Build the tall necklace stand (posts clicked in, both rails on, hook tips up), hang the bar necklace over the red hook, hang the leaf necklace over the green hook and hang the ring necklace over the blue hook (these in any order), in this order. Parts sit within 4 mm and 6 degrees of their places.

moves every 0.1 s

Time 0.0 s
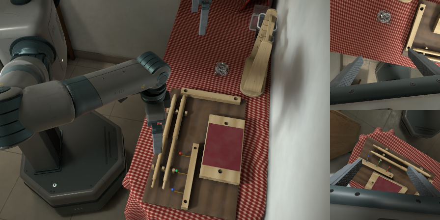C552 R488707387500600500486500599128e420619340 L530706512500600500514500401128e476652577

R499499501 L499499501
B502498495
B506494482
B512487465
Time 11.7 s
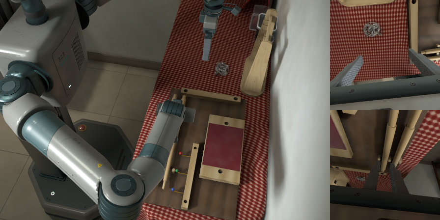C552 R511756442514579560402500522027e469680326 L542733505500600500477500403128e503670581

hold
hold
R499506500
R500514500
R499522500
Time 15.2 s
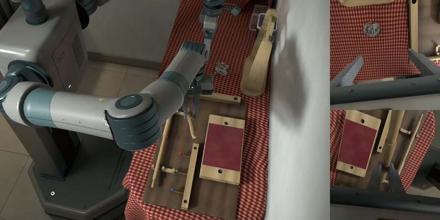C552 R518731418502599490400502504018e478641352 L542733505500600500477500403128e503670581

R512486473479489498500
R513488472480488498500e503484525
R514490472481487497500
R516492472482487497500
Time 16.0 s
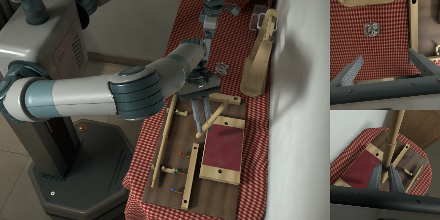C552 R529725399517585450404503471018e480633365 L542733505500600500477500403128e503670581

R518498475485484495500
R519500475486483495500
R521502476487482494500e499499499
R522503476489481494500
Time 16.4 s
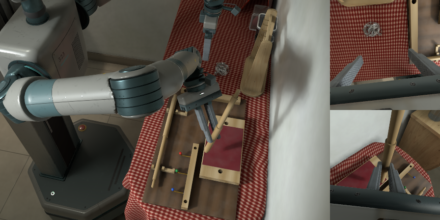C552 R537725390535573441413501450018e480632365 L542733505500600500477500403128e503670581

R522505478490481494500
R522506479492481494500e499512480
R519508483493483495500e501520475
R515510486495486496500e501523475
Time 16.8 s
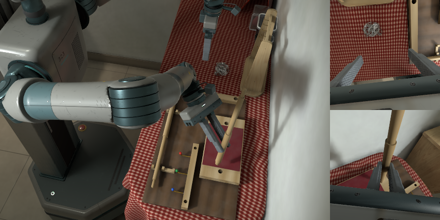C552 R544728383552564443426500432018e479634360 L542733505500600500477500403128e503670581

R509513491496490497500e503526479
R505515495e505529484
R501511498e505523490
R500506499
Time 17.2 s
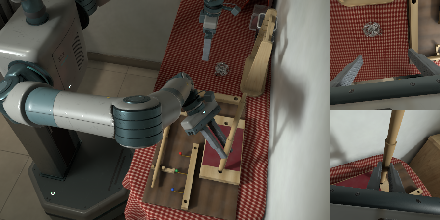C552 R546733381557562445431499428018e480643353 L542733505500600500477500403128e503670581

R499501499
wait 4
R499499499
hold
hold
R498504499501500499500
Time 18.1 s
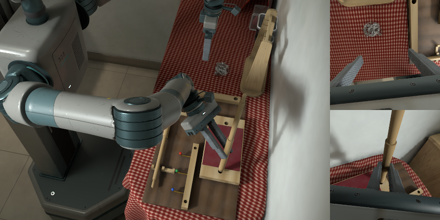C552 R546733381557561445431499428018e480644353 L542733505500600500477500403128e503670581

R498509499
R497514499
R498516500500500499500
R498517500
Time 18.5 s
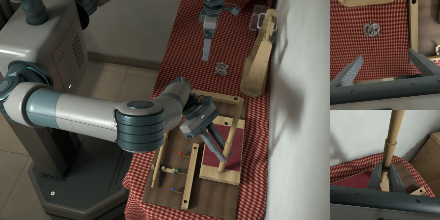C552 R546738381558561446431501428018e481647353 L542733505500600500477500403128e503670581

R499518500
R499517499
R499515499e505519498
R497515500e503518494
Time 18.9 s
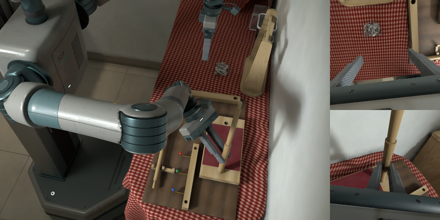C552 R546741382558560445431501428019e483651354 L541733506501600500477500403128e503670581

R499513498e502515495
hold
hold
hold
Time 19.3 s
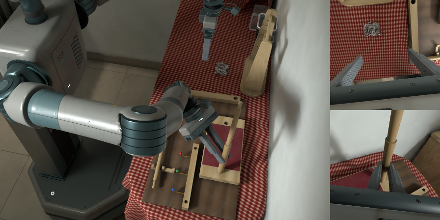C552 R546741382559559444431501428018e483653353 L541733506500600500477500403128e503670581

hold
hold
hold
hold
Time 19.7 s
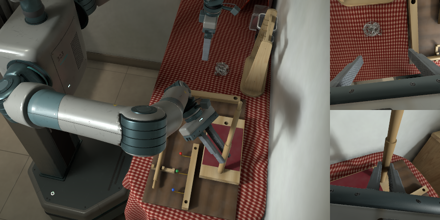C552 R546741382559559444431501428018e483653353 L541733506500600500477500403128e503670581

hold
R498509498
R498505498
R499501498
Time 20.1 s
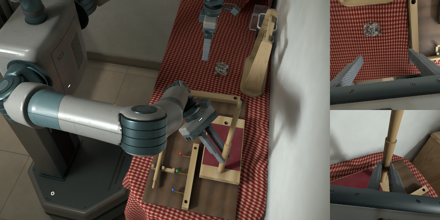C552 R546741382559559444431501428018e483653353 L541733506500600500477500403128e503670581

R499498498 L500499499
hold
L498498500500499500500
L498498500
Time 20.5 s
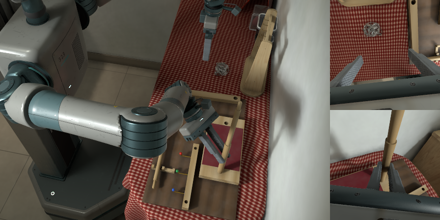C552 R546741382558561445431500428018e483652352 L542733505500600500478500402128e503670581

hold
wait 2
R500497498
R500499498501500500528
hold
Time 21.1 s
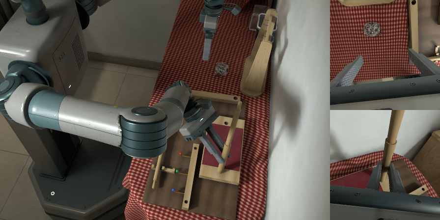C552 R546741381558561445431500428033e482652352 L542733506500600500478500402128e503670581

hold
hold
R498500501
R493498505
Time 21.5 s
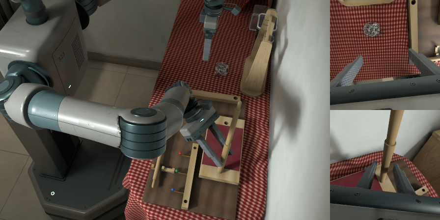C552 R546741381558561446431501428046e482652352 L542733505500600500478500402128e503670581

R486495511
R477491520
R469490528502501500500
R468492534507503502500
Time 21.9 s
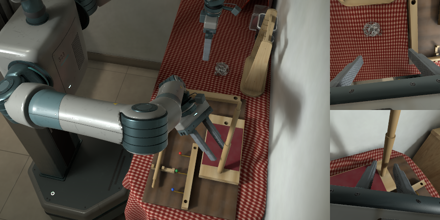C552 R540739387558562446431501427046e483651355 L542733505500600500478500402128e503670581

R470496535512507504500
R475500535517509506500e502501504
R479503533519510506500
R482505531520510507500
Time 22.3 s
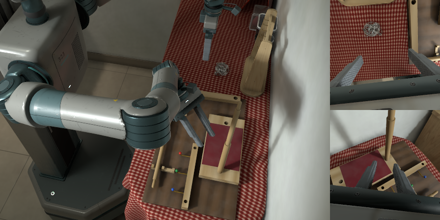C552 R531738400550573453425509435046e484650357 L542733505500600500478500402128e503670581

R483505530520510507500
R483504531520510507500
R483503532520510506500
R483503532520510506500
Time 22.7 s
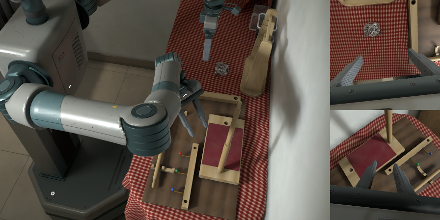C552 R525740411539586467416517448046e484654355 L542733505500600500478500402128e503670581

R483503531520510506500
R483503531520510506500
R483503532520510506500
R483503532520510507500
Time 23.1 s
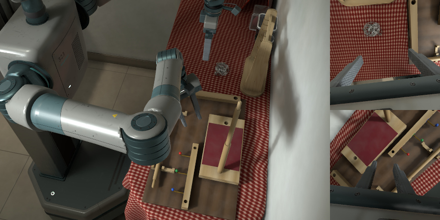C552 R520741422529594484410522463046e484659352 L542733505500600500478500402128e503670581

R484503530520510507500
R484504527520510506500
R484506525520510506497
R484508521520510506500e493524481
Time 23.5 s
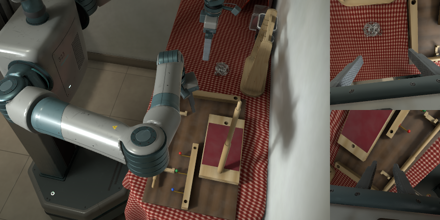C552 R515743432522598504405522480043e483666347 L542733505500600500478500402128e503670581

R484510518520510507500
R484511514520510506500
R484513511520509506496
R484514509520510506500
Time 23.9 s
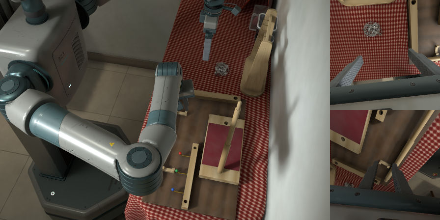C552 R510747438516596524402518496039e479675339 L542733505500600500478500402128e503670581

R484514508520510506500
R485513508520510506500
R485513507520509506496
R486512506519509506500
